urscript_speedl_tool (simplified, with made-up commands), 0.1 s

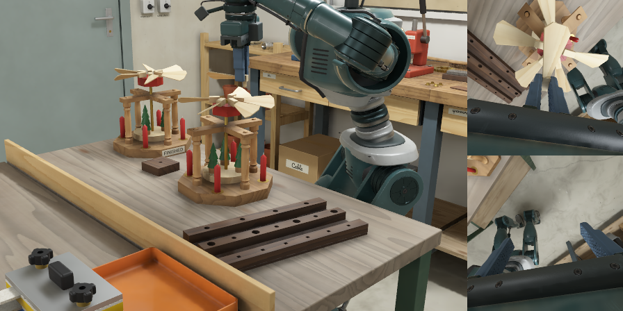R -7 141 1840, 0 100 0, -17 0 99, 110. L 19 221 1217, 4 100 6, 38 -7 92, 12. Base. Camera 500, 0 32 95, 100 -1 0

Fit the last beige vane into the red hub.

right: speedl(in_tool([0.000, 0.000, 0.000, 0.00, 0.00, 0.00]), a=5)
right: rq_move(0)
left: speedl(in_tool([0.171, 0.037, 0.011, 0.02, -0.06, 1.48]), a=5)
left: rq_move(255)
set_base([0.000, 0.000, 0.00])
